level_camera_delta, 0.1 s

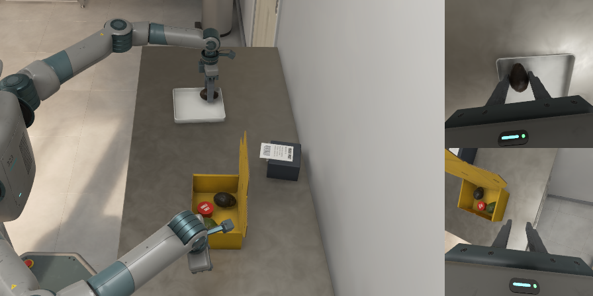R 5 1129 766, 17 91 37, 18 34 -92, 40. L -3 1287 1658, 0 100 0, 19 0 -98, 52. Base. Camera 1316, 3 69 72, 100 -4 0

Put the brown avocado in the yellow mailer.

R500500500 L500471498500500500498 B500500500
